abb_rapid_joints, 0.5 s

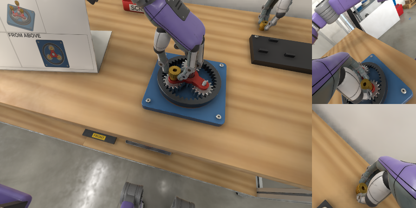R joints 132 31 -102 53 94 -50 10, 749 -214 23, 0 0 -100, 97 24 0, 20, tips 15 29 124, 23 65 125, 6 64 125, -10 42 56. L joints 132 47 -86 119 114 -62 -29, 414 36 69, 1 0 -100, 13 99 0, 19, tips 16 -29 124, 24 -64 126, 5 -62 125, -10 -42 56. Torso joints 277. Base. Head 15 60. Camera 189 17 302, 49 13 -86, 26 -96 0
T_ROB_R: MoveAbsJ [132.3,31.1,-102.3,53.2,93.9,-50.0,9.6], vmax, fine, tool0;
T_ROB_R: g_MoveTo 20.0;
T_ROB_R: Set_thumb [15.0,29.2,124.1];
T_ROB_R: Set_index [23.5,64.8,125.2];
T_ROB_R: Set_middle [6.2,63.5,124.9];
T_ROB_R: Set_ring [-9.8,42.2,56.2];
T_ROB_L: MoveAbsJ [131.9,47.1,-85.7,118.6,114.2,-62.3,-28.9], vmax, fine, tool0;
T_ROB_L: g_MoveTo 19.5;
T_ROB_L: Set_thumb [16.2,-28.8,124.0];
T_ROB_L: Set_index [23.7,-64.3,125.6];
T_ROB_L: Set_middle [5.4,-62.3,125.1];
T_ROB_L: Set_ring [-10.0,-42.4,55.9];
Set_torso [277.3];
Set_base [0.0,0.0,0.0];
Set_head [15.3,59.8];

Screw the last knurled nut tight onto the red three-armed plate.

T_ROB_R: MoveAbsJ [132.4,31.1,-102.3,53.3,93.9,-50.0,9.8], vmax, fine, tool0;
T_ROB_R: g_MoveTo 5.0;
T_ROB_R: Set_thumb [15.9,39.2,121.4];
T_ROB_R: Set_index [22.6,58.6,123.5];
T_ROB_R: Set_middle [6.0,58.8,123.1];
T_ROB_R: Set_ring [-9.8,41.8,56.4];
T_ROB_L: MoveAbsJ [128.2,42.2,-82.0,110.6,122.5,-73.0,-48.5], vmax, fine, tool0;
T_ROB_L: g_MoveTo 21.6;
T_ROB_L: Set_thumb [16.6,-28.5,123.8];
T_ROB_L: Set_index [23.7,-65.2,125.6];
T_ROB_L: Set_middle [5.3,-64.1,125.3];
T_ROB_L: Set_ring [-10.0,-41.9,55.9];
Set_base [0.0,0.1,0.0];
